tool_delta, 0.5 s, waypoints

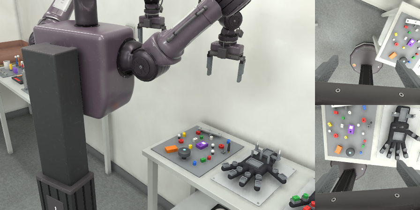R 255 360 1082, 0 100 4, 82 2 -57, 110. L -24 310 1388, 0 100 0, 86 0 -50, 110. Base. Camera 747, 0 41 91, 100 -1 0

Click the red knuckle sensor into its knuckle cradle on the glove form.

R483563529509508524500 L500500500500500500500 B500500500
